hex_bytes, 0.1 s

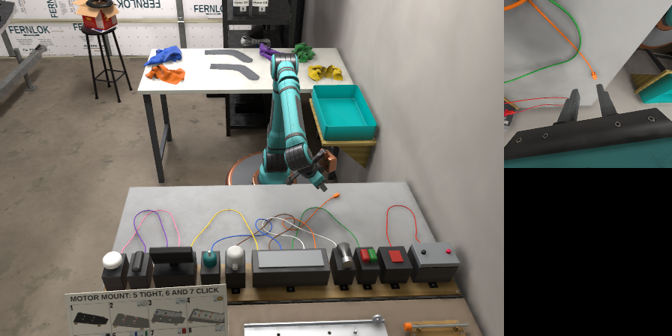R 290 1085 1178, 50 83 25, -46 1 89, 32. Camera 1209, 1 65 76, 100 -1 0

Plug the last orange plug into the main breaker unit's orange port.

7F88038077E88057D7B53
